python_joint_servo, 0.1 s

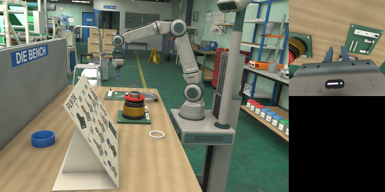R joints 28 16 23 96 -6 70 -18, 526 -76 162, -1 0 -100, 25 -97 0, 26. Torso joints 427. Base. Camera 499 1352 471, -10 -96 -28, -99 8 6
arm.servo_j([0.490, 0.274, 0.400, 1.682, -0.111, 1.214, -0.312])
arm.gripper.move(0.026)
torso.move(0.427)
base.move(0.000, 0.000, 0.000)

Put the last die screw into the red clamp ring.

arm.servo_j([0.555, 0.335, 0.371, 1.631, -0.134, 1.200, -0.473])
base.move(0.000, 0.000, 0.001)
